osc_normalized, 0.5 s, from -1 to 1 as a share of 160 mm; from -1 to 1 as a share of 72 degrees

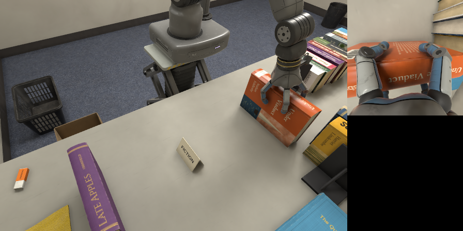R 474 80 119, 21 14 -97, 71 -70 5, 82, tips 0 -50 123, 45 0 123, 0 45 123, -46 0 123. Camera 701 -469 579, -56 35 -75, 51 86 2

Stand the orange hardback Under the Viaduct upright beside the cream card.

[0.000, -0.003, -0.001, 0.000, 0.000, 0.000, 0.34, 0.000, 0.156, -0.028, -0.172, 0.000, -0.049, 0.000, -0.157, -0.046, 0.166, 0.000, -0.046]
